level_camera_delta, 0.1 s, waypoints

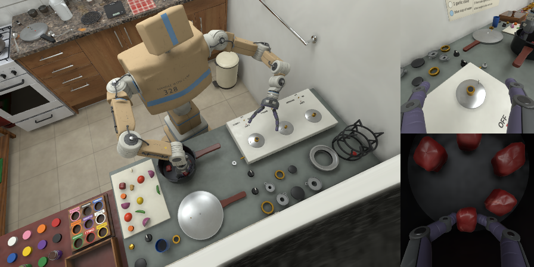R -180 1145 349, 0 100 0, 71 0 70, 27, tips 0 -23 145, 0 21 146. L 261 986 557, -32 53 -79, -93 0 37, 126, tips 0 75 146, 0 -74 147. Base. Camera 1970, -7 88 46, 100 8 0

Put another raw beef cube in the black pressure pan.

R500500501500500500485t500502499i500497499 L500500500500499500500i500500500 B500500500
